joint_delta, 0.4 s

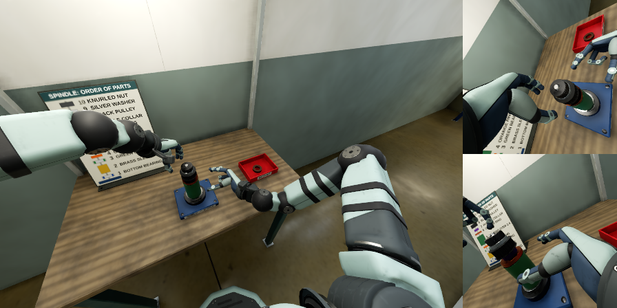R joints 104 41 31 126 -51 35 -21, 494 -39 143, 27 95 -17, 96 -27 -1, 77, tips 12 -7 104, 19 81 107, 5 85 105, -8 34 55. L joints 145 23 49 107 38 -12 -29, 517 70 234, -1 -1 -100, -90 44 0, 48, tips 13 -10 105, 20 -70 105, 5 -70 105, -8 -33 55. Torso joints 715. Base. Camera 134 -20 603, 70 -19 -69, -26 -97 0

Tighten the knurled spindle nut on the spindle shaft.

R499499501499500501500499t500500500i500503498m500500500r500500500 L497267545403756463976505t500503500i500498500m500498500r500500501 B500500500
